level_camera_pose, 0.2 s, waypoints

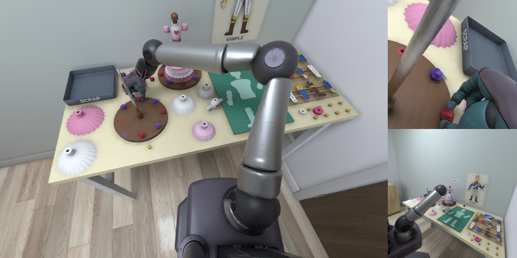R -238 516 465, 0 100 0, -99 0 10, 9, tips 15 29 124, 15 61 125, 7 45 62, -10 43 56, -22 42 51. Base. Camera 546, 0 86 52, 100 0 0
R440629366500600500401500510009t500500500i500500500m500500500r500500500l500500500 B500500500

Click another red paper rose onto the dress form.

R440628366500600500401500510000t500499500i500499500m500500501l500500501
